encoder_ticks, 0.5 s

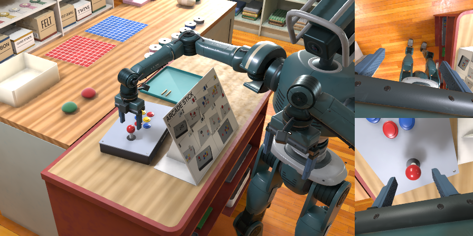R joints 68 83 -78 86 -92 80 -16, 402 -539 134, 0 0 -100, -32 95 0, 70. L joints 111 38 -75 103 -66 113 -108, 389 149 426, 0 0 -100, 0 -100 0, 110. Torso joints 499. Base. Camera 1089 527 1114, -53 -60 -60, -76 64 2
2825,2989,1155,3026,999,2956,1870,70,3309,2478,1200,3218,1297,3330,822,110,499,0,0,2048

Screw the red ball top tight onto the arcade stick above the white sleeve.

2874,3040,1211,3115,1012,3064,1908,70,3308,2478,1200,3218,1297,3330,822,110,499,0,0,2048
